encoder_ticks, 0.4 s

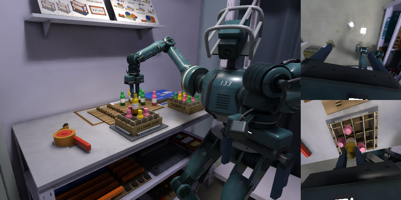R joints -8 132 6 112 -51 73 -84, 372 -369 217, -1 0 -100, -97 -25 1, 24. L joints -24 122 29 95 119 -88 19, 426 406 239, 0 0 -100, 0 -100 0, 110. Torso joints 324. Base. Camera 774 610 512, -44 -85 -29, -89 46 0
1962,3549,2114,3320,1465,2879,1094,24,1772,3434,2373,3130,3398,1046,2266,110,324,0,0,2048

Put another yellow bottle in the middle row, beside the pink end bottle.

1954,3546,2111,3326,1457,2867,1097,20,1772,3434,2373,3130,3398,1046,2266,110,324,0,0,2048
